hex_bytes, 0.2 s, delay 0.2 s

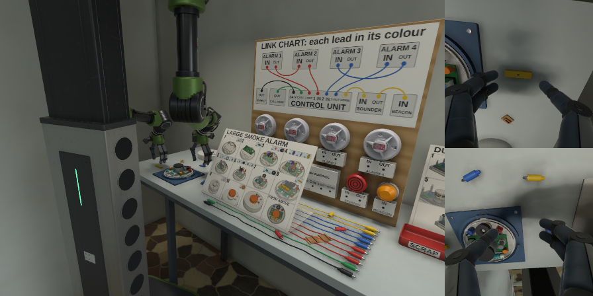R -104 389 1146, -1 100 0, 73 1 -68, 67, tips 0 -43 145, 12 42 146, -12 41 146. L -346 424 1266, 0 100 0, -73 0 69, 68, tips 0 43 146, 12 -42 146, -12 -42 146. Base. Camera 474, 0 27 96, 100 -1 0

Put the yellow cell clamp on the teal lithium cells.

8008008008008008007638008008008008008008008008008017FF87B80080080083B8007A97FA800845800800845800800800800
